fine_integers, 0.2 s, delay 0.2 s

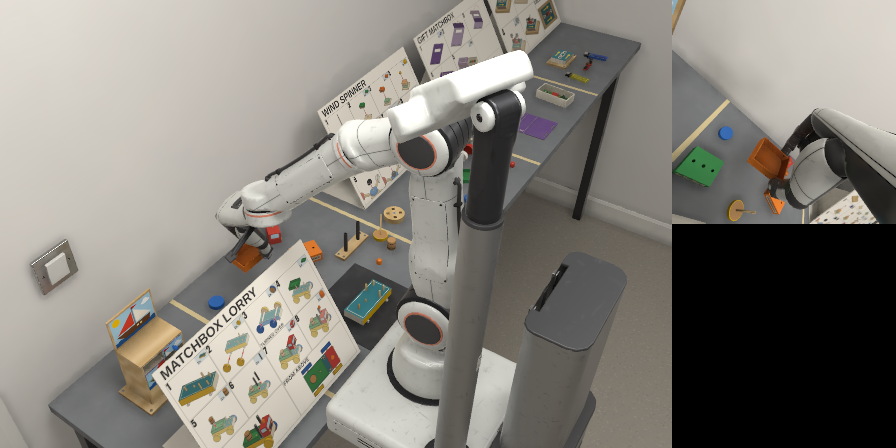R 548 -60 172, -1 -35 -94, 99 -14 4, 27, tips 21 34 177, 21 100 178, 9 63 92, -14 60 81, -31 58 74. Base. Camera -308 801 1279, 44 -61 -66, -82 -57 -2
54820,-5956,17199,21670,18720,-3503,2666,2131,3352,17652,2106,9972,17817,918,6324,9151,-1404,6039,8099,-3071,5842,7362,0,0,0

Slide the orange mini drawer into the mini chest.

54482,320,17723,23990,16495,-4294,1173,2162,3907,17551,2190,9420,17720,917,6282,9204,-1419,6057,8114,-2971,5841,7462,0,-1,2
